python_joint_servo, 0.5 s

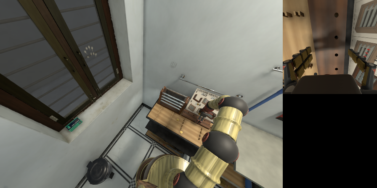R joints 27 57 16 71 0 35 -96, 652 -315 54, 0 0 -100, 94 -35 0, 118. Torso joints 401. Base. Camera 56 204 1058, 62 14 -77, 22 -97 0
arm.servo_j([0.470, 1.001, 0.282, 1.232, -0.002, 0.619, -1.680])
arm.gripper.move(0.118)
torso.move(0.401)
base.move(0.000, 0.000, 0.000)

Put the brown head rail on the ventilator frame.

arm.servo_j([0.471, 1.022, 0.285, 1.218, 0.000, 0.608, -1.682])
